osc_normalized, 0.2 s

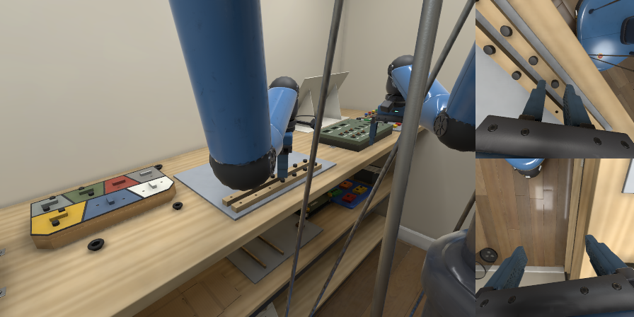R 456 -353 88, 0 0 -100, 74 67 0, 94. L 419 18 60, 0 0 -100, -94 35 0, 30. Base. Camera -189 230 364, 92 -13 -38, -16 -98 -6

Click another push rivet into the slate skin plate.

[0.000, 0.000, 0.000, 0.000, 0.000, 0.000, -1.00, -0.001, 0.000, -0.063, 0.000, 0.000, 0.000, 0.36, 0.000, 0.000, 0.000]
